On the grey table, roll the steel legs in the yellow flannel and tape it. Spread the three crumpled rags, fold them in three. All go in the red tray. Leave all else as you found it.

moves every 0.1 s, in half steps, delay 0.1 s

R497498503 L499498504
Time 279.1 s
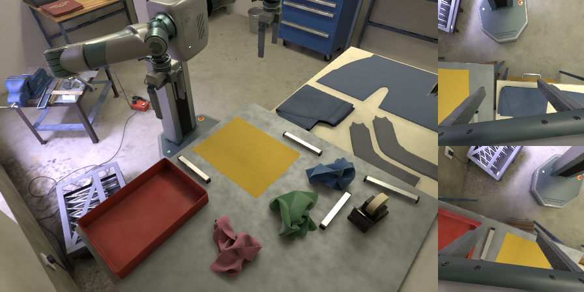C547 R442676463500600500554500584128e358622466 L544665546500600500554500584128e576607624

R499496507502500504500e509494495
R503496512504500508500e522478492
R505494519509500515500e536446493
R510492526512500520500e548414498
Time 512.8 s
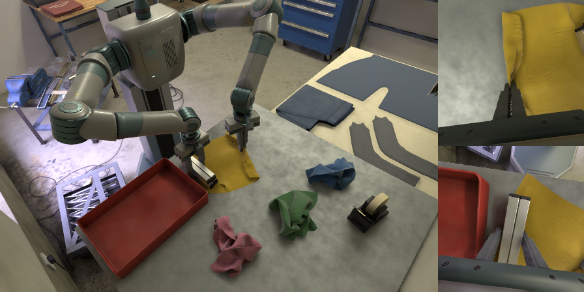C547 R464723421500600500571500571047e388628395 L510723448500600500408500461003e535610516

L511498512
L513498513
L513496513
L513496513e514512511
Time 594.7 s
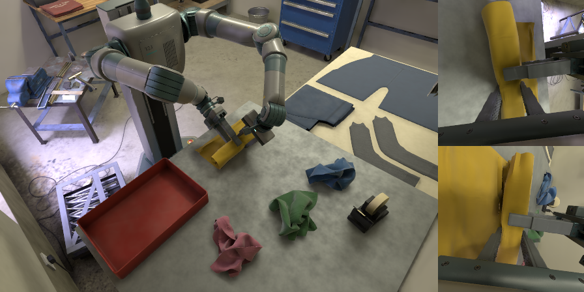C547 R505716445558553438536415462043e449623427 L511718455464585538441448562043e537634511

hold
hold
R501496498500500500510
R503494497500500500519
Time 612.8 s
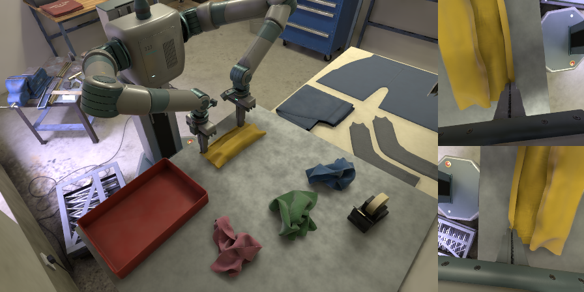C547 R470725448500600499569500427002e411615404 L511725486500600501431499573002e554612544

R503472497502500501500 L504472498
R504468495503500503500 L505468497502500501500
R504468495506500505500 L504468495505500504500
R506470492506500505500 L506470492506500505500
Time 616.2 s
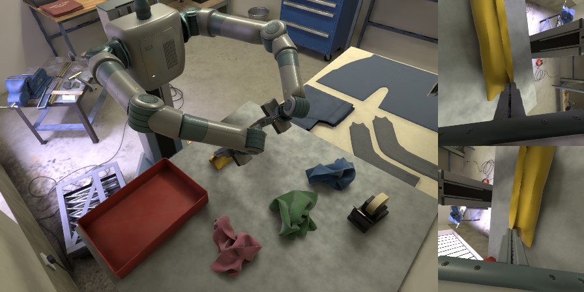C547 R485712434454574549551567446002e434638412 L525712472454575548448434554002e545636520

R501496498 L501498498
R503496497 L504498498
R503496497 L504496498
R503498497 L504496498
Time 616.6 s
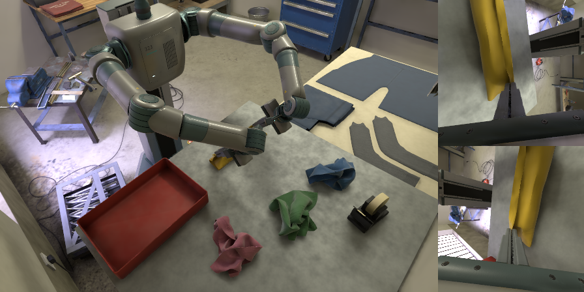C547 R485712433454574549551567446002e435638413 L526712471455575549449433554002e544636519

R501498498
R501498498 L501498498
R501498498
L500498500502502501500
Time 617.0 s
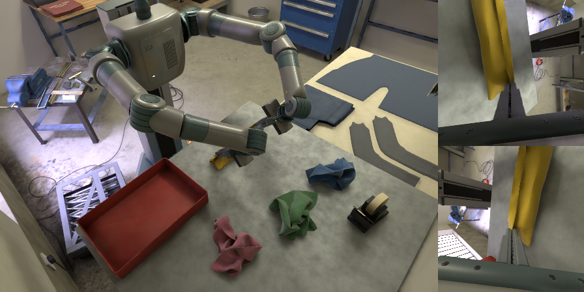C547 R486712432454574549551567446002e436638413 L527712470455575549449434554002e544636519

hold
hold
L499498502
hold
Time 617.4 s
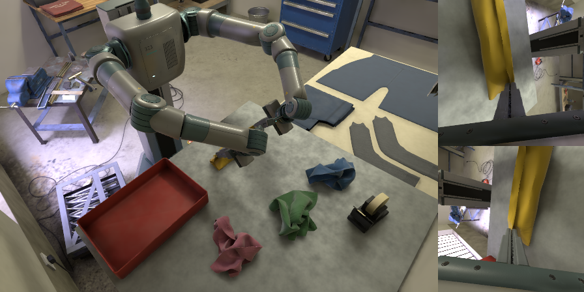C547 R486712432454574549551567446002e436638413 L527712470455574550450433554002e543637518

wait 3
L497498503
R496498505 L496498505
R492498507 L494498508498498499500
R491498508 L491498508
R491496508 L491498508
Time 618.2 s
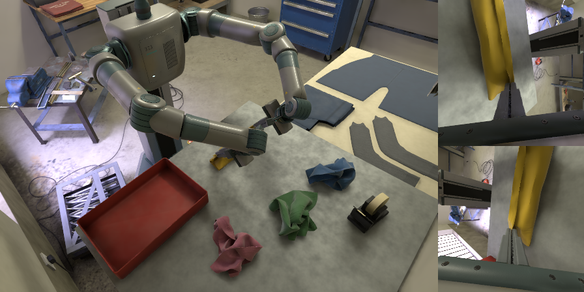C547 R486712433454574549551567446002e435638413 L526712471455574549449433554002e543637518

R491498508 L490498510
R491498508 L492500509
R491498508 L492500509
R494498508
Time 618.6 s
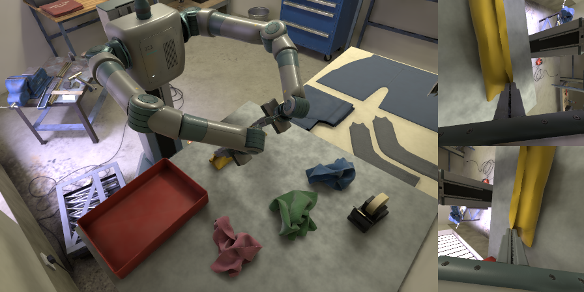C547 R485712434454574549551567446002e434637412 L525712472455575549449433554002e545636520

R495498506499500502500 L495498506
L496496505499498502500
L497498503
hold
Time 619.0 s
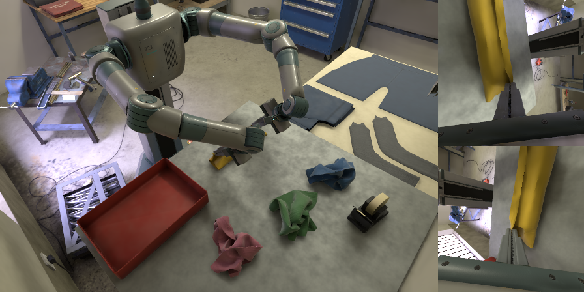C547 R484712434454574548551567446002e434637412 L525712472454575548449433554002e546635521

L499498502500500500500
hold
hold
hold
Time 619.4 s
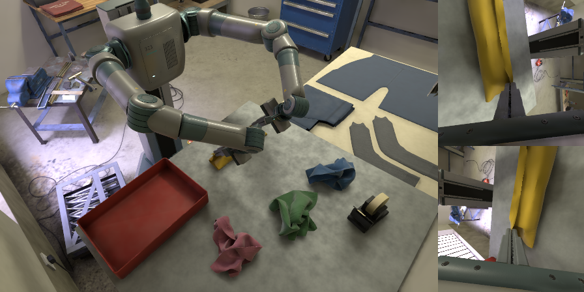C547 R484712434454574548550567446002e434637412 L525712472454575548449433554002e546636521

R497498503500500500520
hold
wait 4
R503490497
R506482492
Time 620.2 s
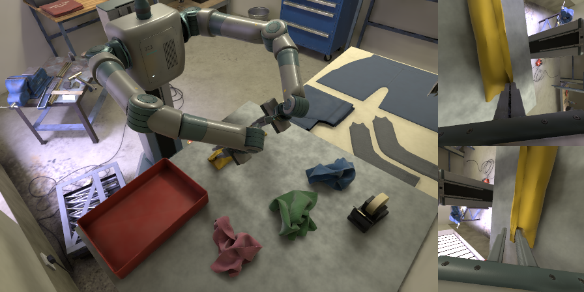C547 R484711434454574548550567446022e434637412 L525712472454575548449433554002e546635521

R513470487e520492516
R514462486498500499495e517484517
R510462490492500491500
R506466499483500483492 L497498503
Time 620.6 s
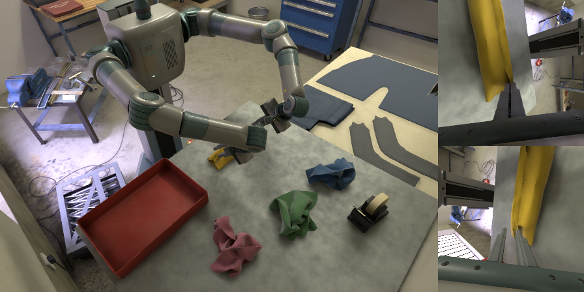C547 R486708432454574549550567446021e435635413 L525712472454575548449433554002e546636521

R499472507476500476500
R496474512473500473496
R495476516473500473500
R493476518473500473500
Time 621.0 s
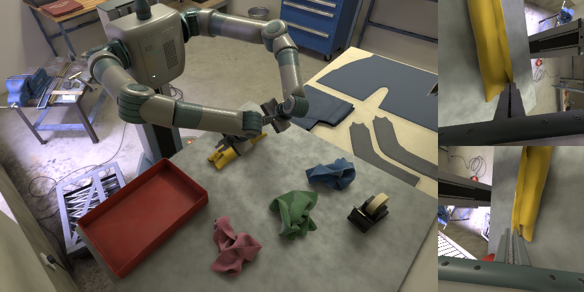C547 R487703433464586537558552437008e426623410 L525712472454575548449433554002e546636521

R495482522474500474500
R495486529476500476500e464446497
R497494539478500477500 Le493500489
R498500547478500477492
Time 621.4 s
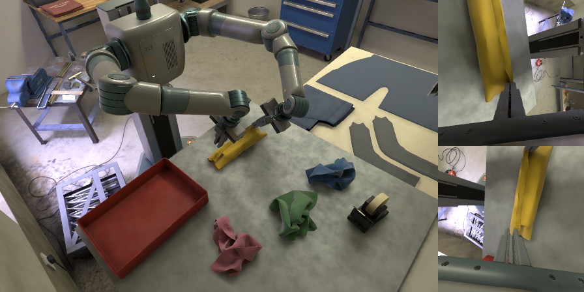C547 R486700436476594525564535432008e420615408 L525712472454574548449433554002e546636521

R499504553479500478500
R497508554479500478500
R499508556479500478500
R499508553481500479500
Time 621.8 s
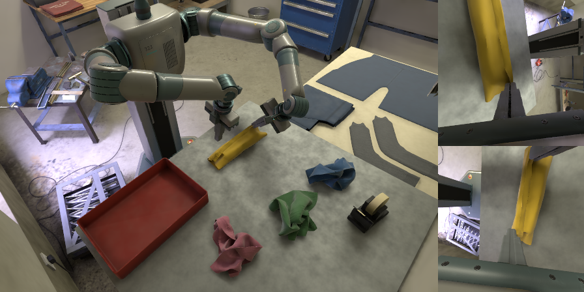C547 R486701444488598512567517428000e418607410 L525712473454574548449433554002e545635521

R498514550484500482500
R499522543488500486500
R497532536492500491500
R497534526
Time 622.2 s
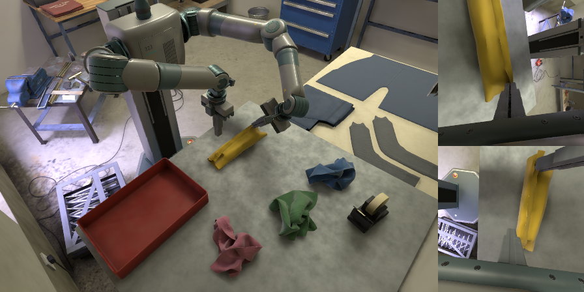C547 R486703452499600502568502427000e419602413 L525712473454575548449433554002e545635521

R496530517
R497524513
hold
hold
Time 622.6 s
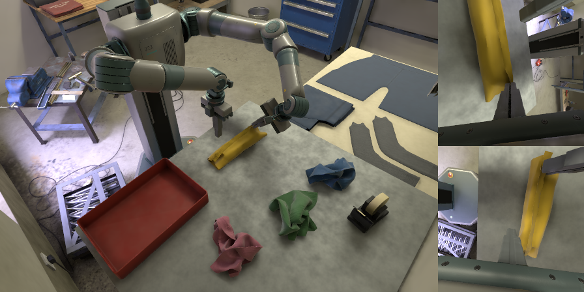C547 R486709455500600500568500427000e422604414 L525712472454575548449433554002e545635521

hold
hold
R503494497
R508488493
R517482485
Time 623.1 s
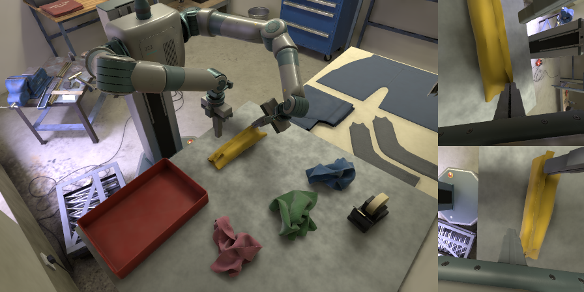C547 R486709455500600500568500427000e422604414 L525712473454575548449433554002e545635521

R523482478500498500500
R529486470e507508501
R533494468e510512500
R533498468500500500500e513512503
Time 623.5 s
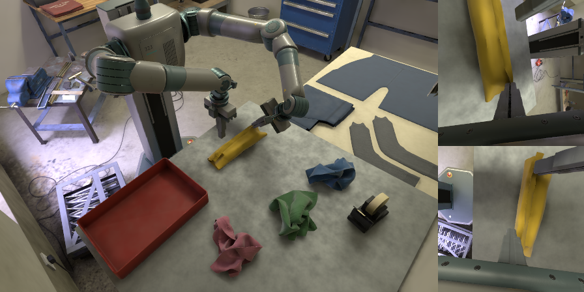C547 R490707451500600500569500428000e422604413 L525712473454575548449433554002e545635521

R532502469e514518501
R523510478
R514518486
R506522492
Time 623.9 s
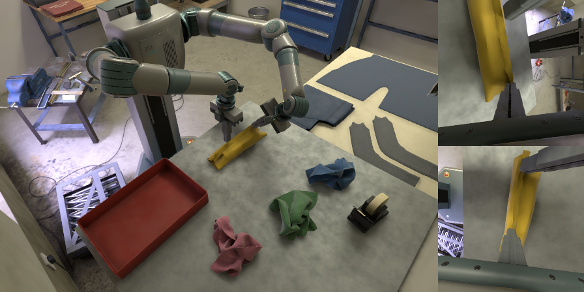C547 R495708446500600500569500428000e424606414 L525712472454575548449433554002e545635521

R503518497
R500510500
hold
hold
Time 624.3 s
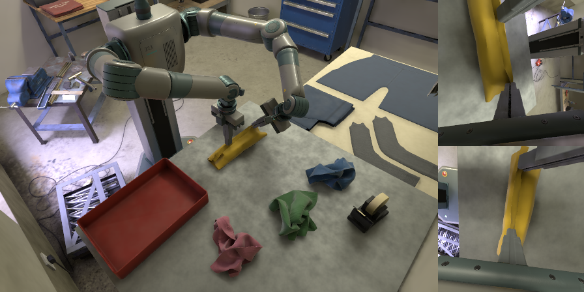C547 R496711446500600500569500427000e425608413 L525712472454575548449433554002e545635521

hold
R499500502
R499504502
R499506502
R499508502
R499508502
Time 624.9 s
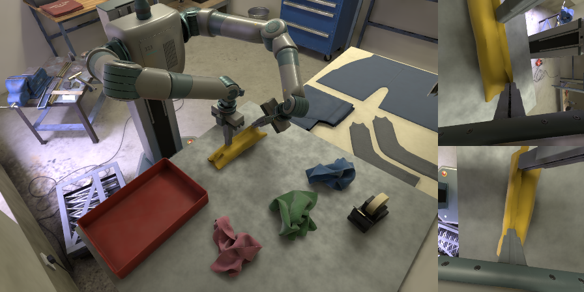C547 R496712446500600500569500428000e425609413 L525712473454575548449433554002e545635521

R499508502
R499506502
R497506503
R497506503
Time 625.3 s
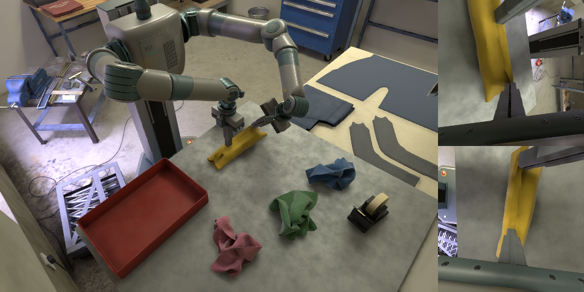C547 R496713446500600500569500428000e426610413 L525712472454575548449433554002e545635521

R496508502
R497508500
R499498502
hold
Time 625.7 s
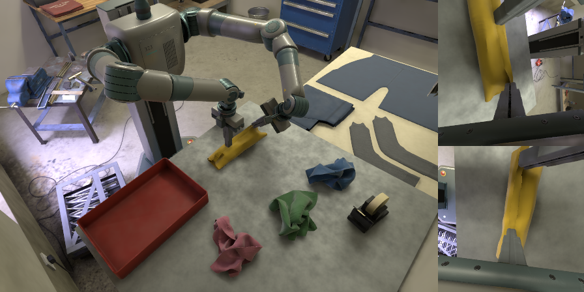C547 R496714446500600500569500428000e426610413 L525712473454575548449433554002e545635521

hold
hold
hold
hold
R497500500
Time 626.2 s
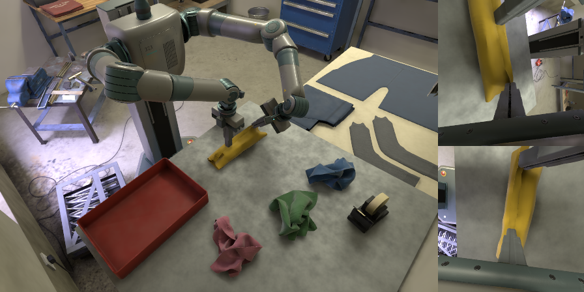C547 R496714446500600500569500428000e426610413 L525712473454575548449433554002e545635521

R497502500
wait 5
L499498502500500500520
hold
hold
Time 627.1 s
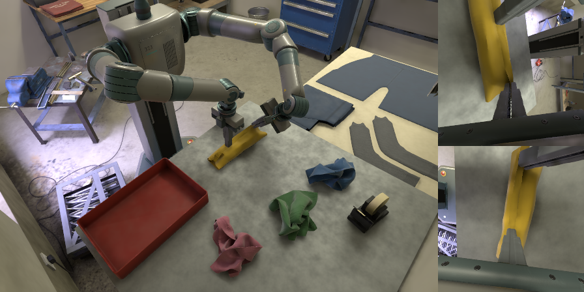C547 R496714446500600500569500428000e426610413 L525712473454575548449433554018e545635521

hold
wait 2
L504486495
L513472490498500499500
L531458484494500495500
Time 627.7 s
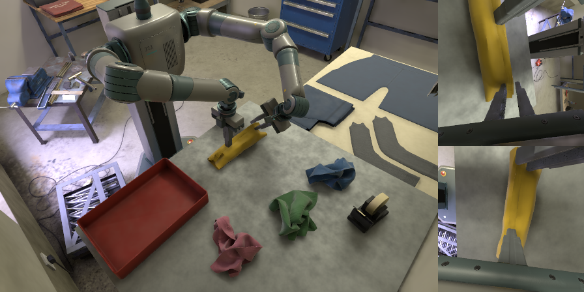C547 R496714446500600500569500428000e426610413 L525711472454574548449433554022e545634521

L547452484486502489500
L562454490478504480500
L572458499472504475503
L579462504467504471500
